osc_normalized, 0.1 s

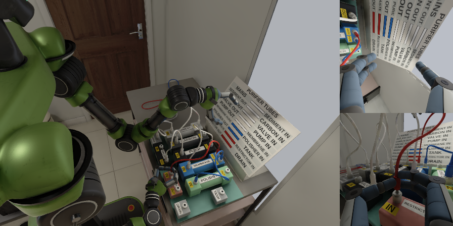R 398 -36 943, 87 47 13, 46 -88 8, 3, tips 0 -9 124, 12 11 131, -12 12 132. L 648 -18 1199, 69 -25 -68, 72 13 69, 86, tips 0 52 146, 12 -51 147, -12 -51 147. Base. Camera 199 -462 1757, 28 66 -70, 92 -39 1

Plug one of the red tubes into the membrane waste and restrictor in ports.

[0.003, -0.001, -0.010, 0.000, 0.000, 0.000, 1.00, 0.000, 0.000, 0.000, 0.000, 0.000, 0.000, 0.000, 0.000, 0.000, 0.000, 0.000, 0.000, 0.000, 0.000, 0.000, -0.36, 0.000, 0.000, 0.000, 0.000, 0.000, 0.000, 0.000, 0.000, 0.000, 0.000, 0.000, 0.000]
